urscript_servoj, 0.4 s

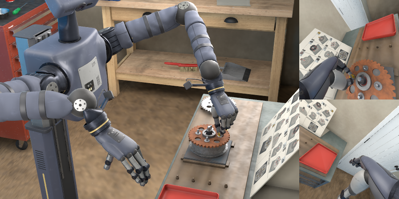R joints 5 108 4 118 -90 58 -147, 469 -396 1105, 0 0 -100, 100 0 0, 96, tips 15 -12 123, 21 106 124, 4 106 125, -13 107 122, -28 104 102. L joints 112 33 -125 98 88 -31 29, 587 85 970, 0 0 -100, -77 64 0, 1, tips 14 -35 125, 16 -58 126, 6 -45 63, -10 -42 56, -22 -42 51. Torso joints 692. Base. Camera 938 -1208 1826, -38 79 -48, 91 42 -4
servoj([0.0908, 1.8762, 0.0711, 2.0589, -1.5621, 1.0084, -2.5590]) # right
rq_move(0) # right
set_thumb([0.015, -0.012, 0.123]) # right
set_index([0.021, 0.106, 0.124]) # right
set_middle([0.004, 0.106, 0.125]) # right
set_ring([-0.013, 0.107, 0.122]) # right
set_little([-0.028, 0.104, 0.102]) # right
servoj([1.9525, 0.5675, -2.1903, 1.7074, 1.5287, -0.5387, 0.5110]) # left
rq_move(252) # left
set_thumb([0.014, -0.035, 0.125]) # left
set_index([0.016, -0.058, 0.126]) # left
set_middle([0.006, -0.045, 0.063]) # left
set_ring([-0.010, -0.042, 0.056]) # left
set_little([-0.022, -0.042, 0.051]) # left
set_torso([0.692])
set_base([0.000, 0.000, 0.0000])

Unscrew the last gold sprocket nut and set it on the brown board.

servoj([0.0834, 1.8769, 0.0731, 2.0599, -1.5659, 1.0042, -2.5554]) # right
servoj([1.7945, 0.6291, -1.9776, 1.6031, 1.8164, -0.6525, -0.1114]) # left
rq_move(236) # left
set_thumb([0.015, -0.031, 0.125]) # left
set_index([0.016, -0.062, 0.127]) # left
set_middle([0.006, -0.044, 0.063]) # left
set_ring([-0.010, -0.041, 0.056]) # left
set_little([-0.021, -0.041, 0.052]) # left
set_torso([0.693])
set_base([0.000, 0.000, -0.0002])
